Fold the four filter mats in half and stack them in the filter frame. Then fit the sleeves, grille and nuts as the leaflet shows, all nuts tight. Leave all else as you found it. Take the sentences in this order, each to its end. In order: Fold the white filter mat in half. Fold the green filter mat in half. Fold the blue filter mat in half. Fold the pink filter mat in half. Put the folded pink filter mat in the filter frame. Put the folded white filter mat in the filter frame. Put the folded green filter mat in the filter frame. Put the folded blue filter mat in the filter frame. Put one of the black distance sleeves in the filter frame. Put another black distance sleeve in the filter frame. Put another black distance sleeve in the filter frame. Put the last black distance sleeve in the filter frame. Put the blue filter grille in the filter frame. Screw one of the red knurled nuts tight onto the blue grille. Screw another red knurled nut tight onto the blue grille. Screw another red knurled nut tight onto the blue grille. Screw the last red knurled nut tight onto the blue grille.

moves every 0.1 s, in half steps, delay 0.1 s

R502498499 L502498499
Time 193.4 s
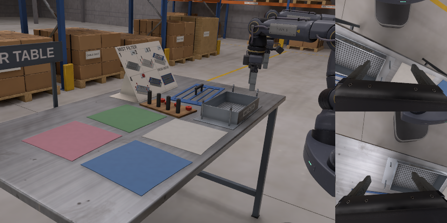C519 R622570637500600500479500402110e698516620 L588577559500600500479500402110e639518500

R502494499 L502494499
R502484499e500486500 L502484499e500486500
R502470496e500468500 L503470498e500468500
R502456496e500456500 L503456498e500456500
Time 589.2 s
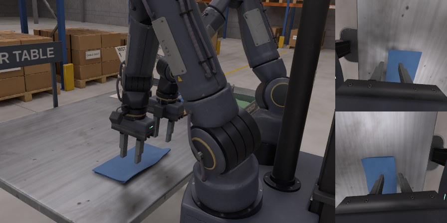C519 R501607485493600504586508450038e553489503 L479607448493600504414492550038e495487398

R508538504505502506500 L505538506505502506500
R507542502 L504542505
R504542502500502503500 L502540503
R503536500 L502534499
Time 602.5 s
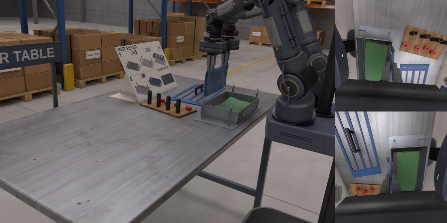C519 R573572637500600500586500449005e647490648 L551572601500600500414500551006e583487534

hold
hold
hold
hold
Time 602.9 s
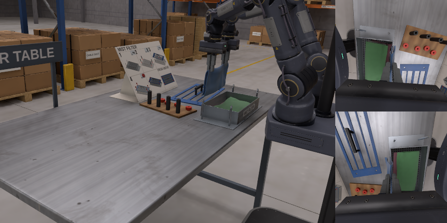C519 R573572637500600500586500449005e647490648 L551572600500600500414500551006e583487534

hold
hold
hold
hold
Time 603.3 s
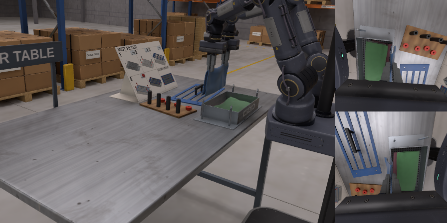C519 R573572637500600500586500449005e647490648 L551572600500600500414500551006e583487534

hold
hold
hold
R500506503 L498506504
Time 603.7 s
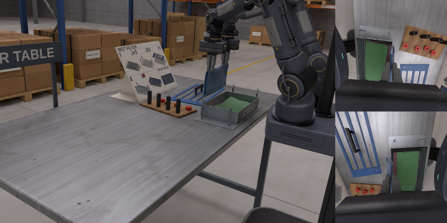C519 R573572637500600500586500449005e647490648 L551572600500600500414500551006e583487534

R496514508500502500500 L495514509500502500500
R494524512 L491522512
R493528513500502500500 L490526513500502500500
R493532513500502500500 L490532510
